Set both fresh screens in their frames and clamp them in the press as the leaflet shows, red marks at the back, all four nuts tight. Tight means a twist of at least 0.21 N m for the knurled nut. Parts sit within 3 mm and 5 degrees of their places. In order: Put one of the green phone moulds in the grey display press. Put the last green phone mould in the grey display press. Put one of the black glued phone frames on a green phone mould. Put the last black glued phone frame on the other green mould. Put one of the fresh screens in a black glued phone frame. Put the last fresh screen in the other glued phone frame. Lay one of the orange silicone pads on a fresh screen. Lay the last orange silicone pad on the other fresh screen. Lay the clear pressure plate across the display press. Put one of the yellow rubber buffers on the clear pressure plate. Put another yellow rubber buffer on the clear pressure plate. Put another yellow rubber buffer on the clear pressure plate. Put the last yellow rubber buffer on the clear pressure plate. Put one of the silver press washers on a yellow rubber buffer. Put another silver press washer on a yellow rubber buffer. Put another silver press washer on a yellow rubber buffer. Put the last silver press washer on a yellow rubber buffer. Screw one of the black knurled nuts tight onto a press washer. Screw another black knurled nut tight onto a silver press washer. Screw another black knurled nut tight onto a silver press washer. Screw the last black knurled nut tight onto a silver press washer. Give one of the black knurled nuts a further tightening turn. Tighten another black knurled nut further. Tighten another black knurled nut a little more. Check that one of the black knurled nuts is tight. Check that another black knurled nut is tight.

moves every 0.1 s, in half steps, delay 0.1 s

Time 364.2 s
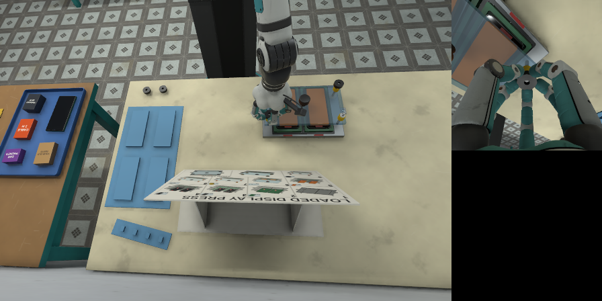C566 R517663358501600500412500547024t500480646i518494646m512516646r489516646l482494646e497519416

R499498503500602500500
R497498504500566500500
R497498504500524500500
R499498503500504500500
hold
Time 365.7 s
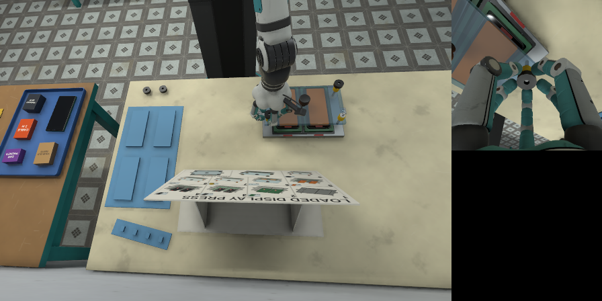C566 R517663358500600501400500499035t500474647i524492646m515521647r486520646l476492647e497519416

R499498503499396498500i501500500r498502501
R498498501499396498500
R496498502500398500500
R496498502500398500500
R499498503499396498500
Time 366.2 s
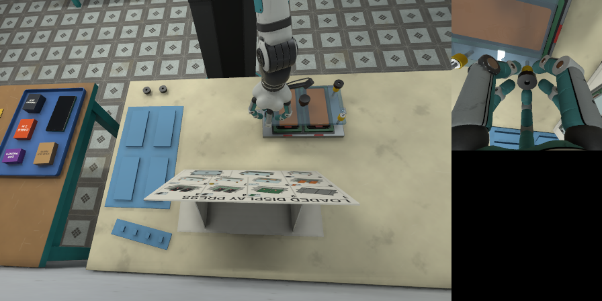C566 R517663358500600501445501416038t500473647i526492646m516522647r484522647l474492647e497519416

R499498503499396498500
R498498501498396501500
R498498501498396501500
R499498503500396500500
R497498504500398500500
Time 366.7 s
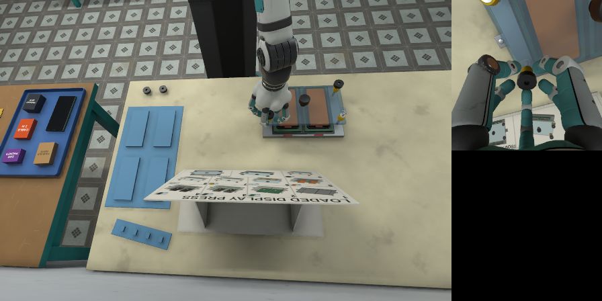C566 R517663358500600500540500408038t500473647i526492646m516522647r484522647l474492647e497519416

R498498501500398500500
R498498501500396500500
R498498501500396500500
R497498504499396498500
R497498504499396498500
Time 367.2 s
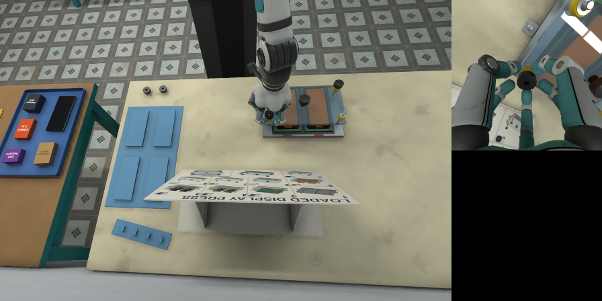C566 R517663358500600500598500482038t500473647i526492646m516522647r484522647l474492647e497519416

R498498501500398500500
R498498501500398500500
R499498503500396500500
R499498503497396499500
R498498501497396499500
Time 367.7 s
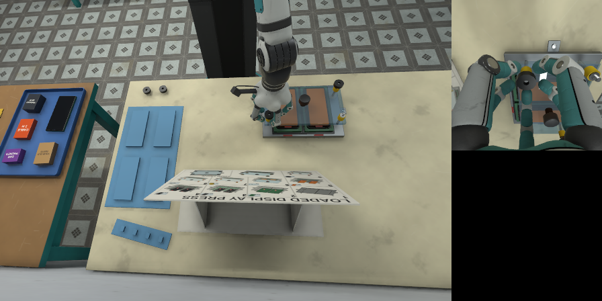C566 R517663358500600500570500572038t500473647i526492646m516522647r484522647l474492647e497519416

R496498502500402500500
R496498502500436500500
R499498503500476500500
hold
hold
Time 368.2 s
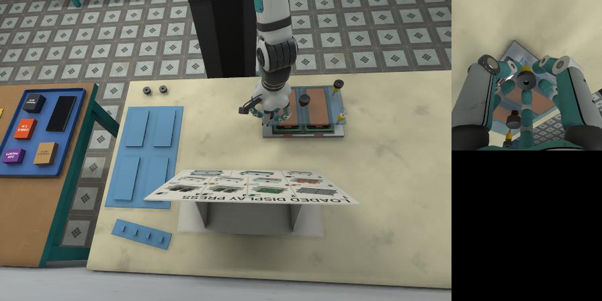C566 R517663358500600500528500596038t500473647i526492646m516522647r484522647l474492647e497519416

Rt500502500i499500500m499499500r501499500l501500500
Rt500505500i496501500m497496500r503496500l505501500
R497498499t500505500i496501500
Rt500505500i495501500m497496500r503495500l505502500
Rt500505500i495502500m497496500r503495500l505502500
Ri495502500m497496500r503496500l505502500
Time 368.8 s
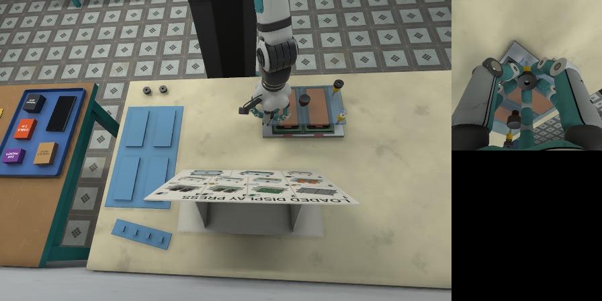C566 R517663358500600500529500596028t500479647i521493647m513518647r487518647l479493647e497519416

Rt500502499i497501499m498498499r503497498l503501499
R497498504t500506496i491503495m494492495r506492494l509503495
Rt500510494i486505491m491488491r510487490l514505491
R496498502500514500500t500512493i485505490m490487490r511486490l515505490
R496496502500534500500t500511494i486505491
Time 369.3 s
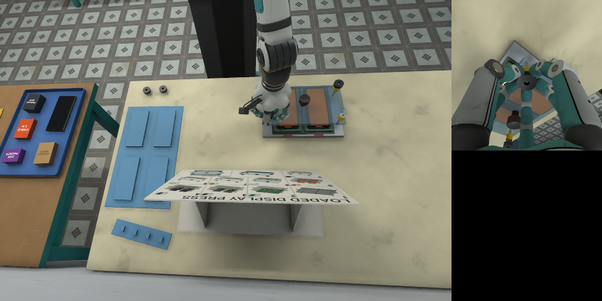C566 R517664358500600500533500595023t500481646i519493646m512515646r488516646l481494646e497519416

R499496503500562500500i486506492
R499496503500590500500m491488492l515503492
R499496503500602500500
R498496501500604500500
R498496501500606500500
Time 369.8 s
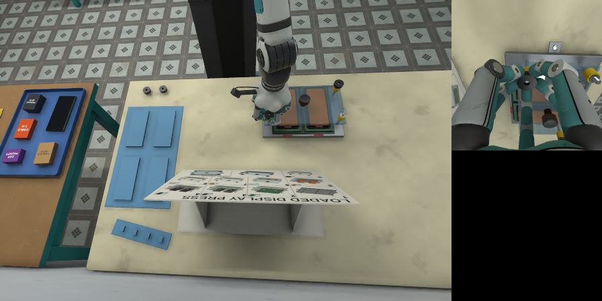C566 R517664358500600500591500542023t500481646i519493646m512515646r488516646l481494646e497519416

R498496501500606500500
R498496501500604500500
R498496501500606500500
R498496501500606500500
R498496501500606500500i486508492m489489492l515503492
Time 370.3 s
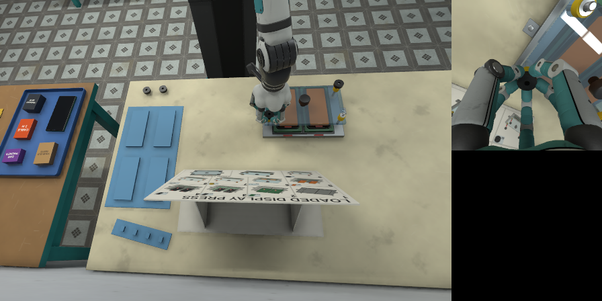C566 R517664358500600500585500447023t500481646i519493646m512515646r488516646l481494646e497519416

R498496501500606500500
R498496501500604500500
R498496501500604500500
R498496501500606500500
R498496501500606500500
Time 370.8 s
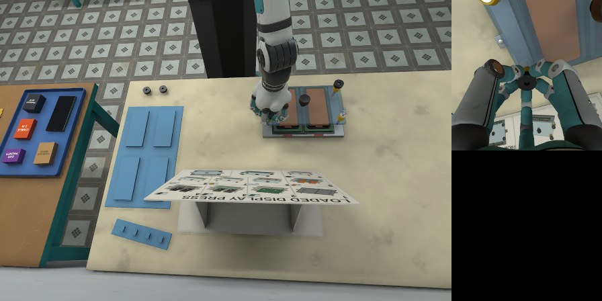C566 R517664358500600501491501400023t500481646i519493646m512516646r488516646l481494646e497520416

R498496501500606500500
R498496501500606500500
R496496502500604500500
R496496502500604500500
R496496502500606500500
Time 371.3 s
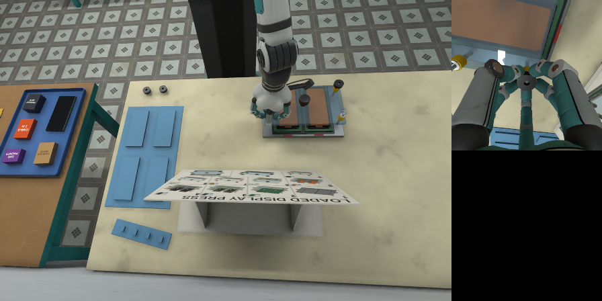C566 R517664358500600501412501453023t500481646i519493646m511516646r488516646l481494646e497520416

R496496502500606500500
R496496502500606500500
R496496502500606500500
R496496502500604500500
R496496502500604500500m491488492r511488491l515503492
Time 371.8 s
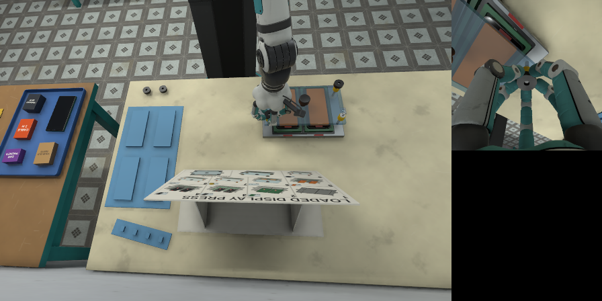C566 R517664358501600501408500540023t500481646i519493646m511516646r488516646l481494646e497520416

R496496502500600500500
R496496502500566500500
hold
R497496504500504500500
hold
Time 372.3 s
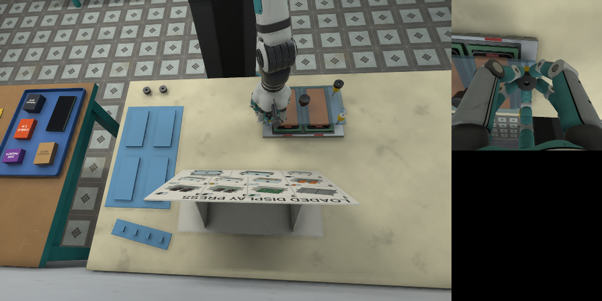C566 R517664358501600500438500579023t500481646i519493646m512516646r488516646l481494646e497520416

hold
R496494502t500509496i489506494m493490494r510490493l512502494
Rt500503499i496502498m497496498r504496498l505501498
R496492502t500499500i501500500m500501500r500501500l499500500
R496490502
R499484503500496500500t500500499m500501499r500501499
R499478503500492500500t500500499i501500499m501501499r500500499l500500499
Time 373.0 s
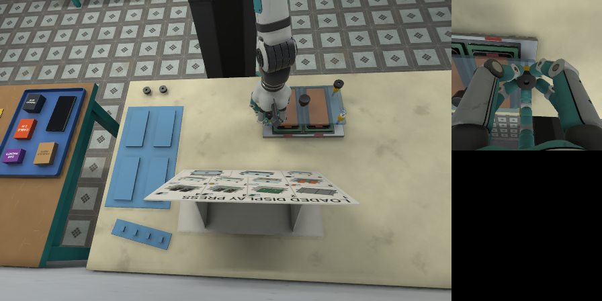C566 R517663358501600500438500578027t500479647i520493646m512517646r486517647l479493647e497519417

R499474503500482500500t500498499i502499499m502502499r499502499l498499499
R496474502500468500500t500493500i506498500m504505500r496505500l494498500
R498482501500438500500t500491501i508498501m505506501r496507501l492497501
R499492503500412500500m504506501
R499498503500402500500
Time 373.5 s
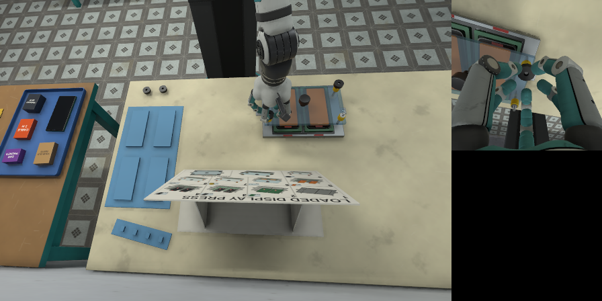C566 R517657358501600501413500550039t500472646i526491646m516522646r483522646l474491646e496516419

R496500502499400498500
R496498502499398498500
R499498503500398500500
R499498503500400500500
R498498501499400498500
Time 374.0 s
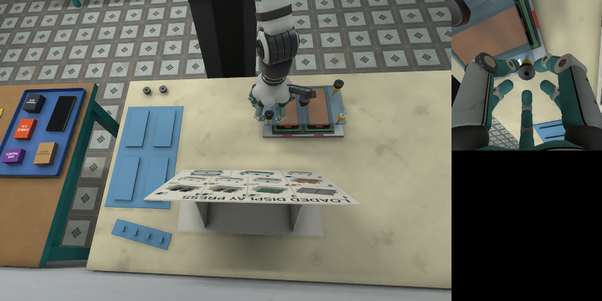C566 R517658358500600501409500458044t500470647i529491646m518525646r483524647l471490647e496516419

R498498501499400498500
R496498502500398500500
R497498504500398500500
R499498503499400498500
R498498501499400498500
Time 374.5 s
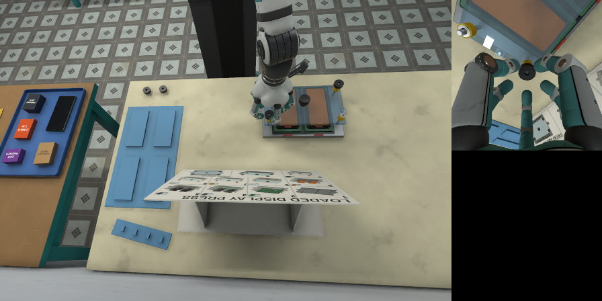C566 R517658358500600501482501402044t500470647i529491646m518525646r483524647l471490647e496516419

R498498501498398501500
R498498501498398501500
R499498503500406500500
R497498504500442500500
hold
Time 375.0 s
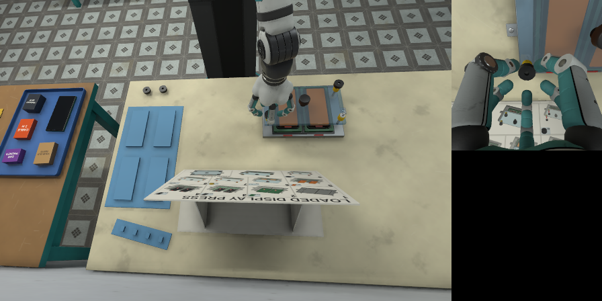C566 R517658358500600500565500424044t500470647i529491646m518525646r483524647l471490647e496516419

hold
hold
R486488508t500497500i503499500m502502500r498502500l497499500
R469480514
R447482524r498502500
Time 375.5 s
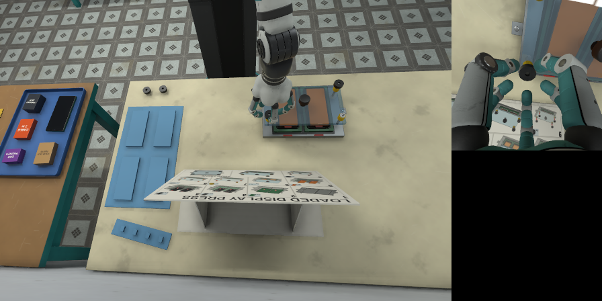C566 R515656358500600500568500426047t500469647i530490646m518525646r482525647l470490647e494514421

R428490534l499500500
R412496543
R404502545
R400506546
R400508546
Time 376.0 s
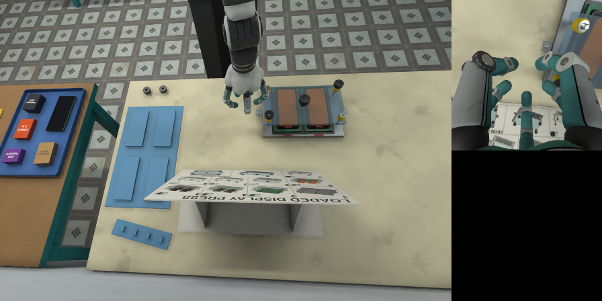C566 R491655369500600500568500426050t500467647i531490646m520527646r481527647l469490647e483508426

R401510548
R400512546
R400514546
R400516546
R400516546
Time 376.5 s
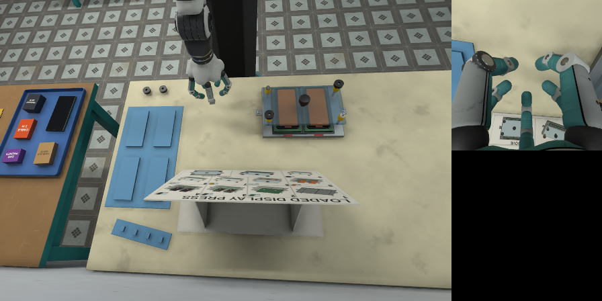C566 R466659380501600500568500426050t500467647i531490646m520527646r480527647l469490647e470507429

R401518548
R402520545
R402524545
R404526545
R407526543
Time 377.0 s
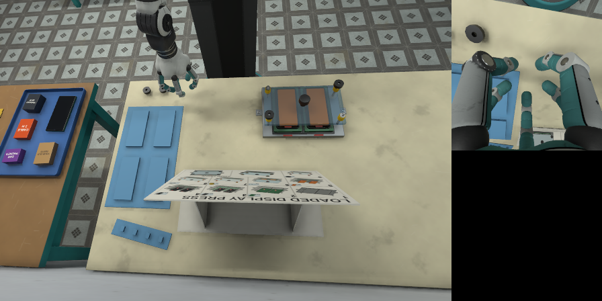C566 R440665393501600500568499426050t500467647i531490646m520527646r480527647l469490647e455509430

R419528539
R434528533
R454528520
R473524512
R488514507
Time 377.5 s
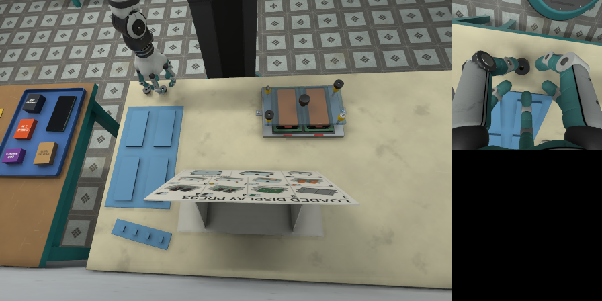C566 R422673401501600500568500426050t500467647i531490646m520527646r480527647l469490647e442515429

hold
hold
hold
hold
hold
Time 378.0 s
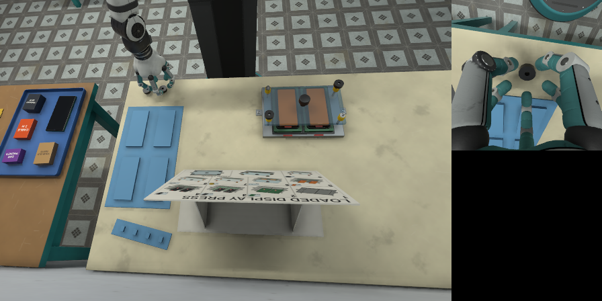C566 R421674401500600500568500426050t500467647i531490646m520527646r480527647l469490647e442515429

R501500502
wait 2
R501498502
hold
R501500502
R501508502
R501516502500498500500
R500520500
R500520500
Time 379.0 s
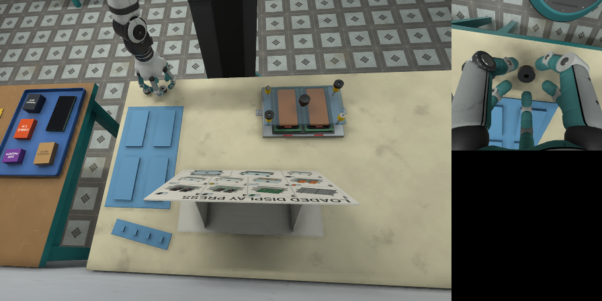C566 R421677401500600500568500427050t500467647i531490646m520527646r480527647l469490647e440518427

R501516502
R501510502
hold
hold
hold
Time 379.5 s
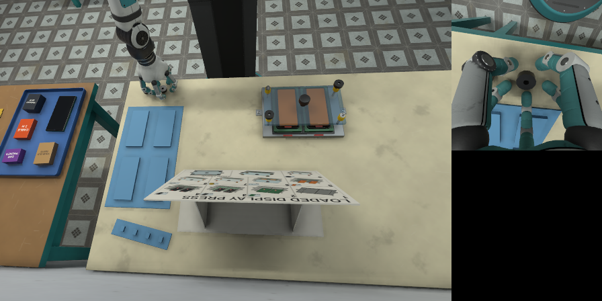C566 R421680401500600500568500427050t500467647i531490646m520527646r480527647l469490647e439520425

Rt500504500i497501500m498498500r503497500l504501500
Rt500507500i494502500m496495500r505494500l507502500
Rt500510500i491503500m494493500r506491500l510503500
Rt500511500i489503500m494491500r507490500l511504500
Rt500506500i489504500m493491500r504495499
Rt500505500i495502500m497496500r504495499l506502499
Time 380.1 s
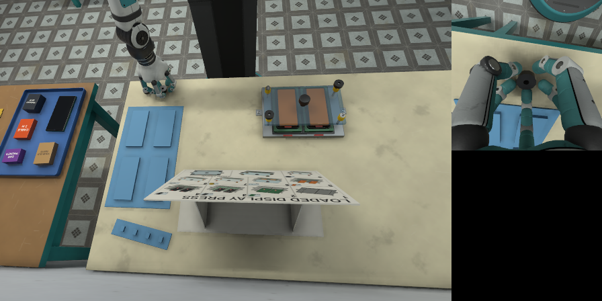C566 R421680401500600500568500427029t500478647i522493647m514519647r487518647l479493647e439520425

Rt500500499m497496500r501499499l502501500
Rt500505498i495502497m497496497r504493497l507502497
Rt500509496i489504494m494491494r508489494l512504494
Rt500513494i484505491m491487491r511485490l517505490
Rm492488492
